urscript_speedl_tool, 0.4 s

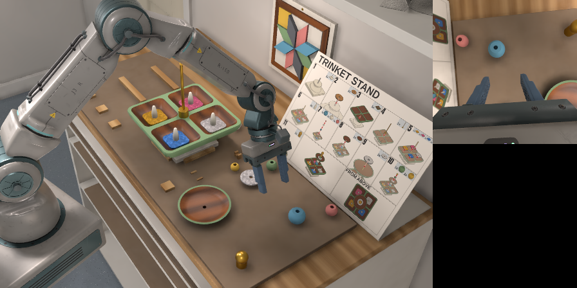R 139 907 920, 21 92 -32, -83 0 -56, 57. Base. Camera 995, 0 65 76, 100 0 0

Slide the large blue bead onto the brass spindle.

speedl(in_tool([0.091, -0.039, 0.067, -0.07, 0.06, 0.17]), a=5)
rq_move(122)
set_base([0.000, 0.000, 0.000])
